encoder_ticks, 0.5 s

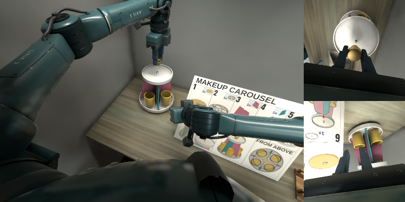R joints 75 24 -99 118 -156 71 81, 450 29 168, 65 32 -69, -45 89 0, 25. L joints 93 21 -85 54 -91 97 112, 604 170 277, -1 0 -100, 98 -21 -1, 32. Torso joints 459. Base. Head 19 48. Camera 104 26 585, 63 22 -74, 32 -95 0
2898,2318,917,3391,272,2855,2967,25,3109,2282,1076,2666,1017,3148,3319,32,459,0,0,2048,2264,2594

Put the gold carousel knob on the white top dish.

2865,2137,900,3124,183,2770,3007,25,3075,2273,1066,2645,1003,3111,3305,27,459,0,0,2048,2265,2594
